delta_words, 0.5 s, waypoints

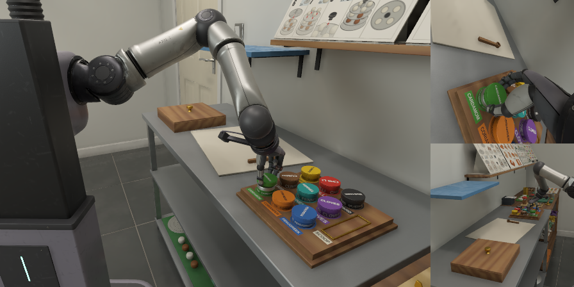R 135 350 623, 0 100 0, 63 0 78, 47, tips 13 9 105, 20 68 105, 5 69 105, -8 36 47. Base. Camera 416, 0 38 92, 100 0 0

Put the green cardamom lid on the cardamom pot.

R left 1 down 13 tipaway 0 close 15t501517498i499494499m500492498r500499501 B500500500
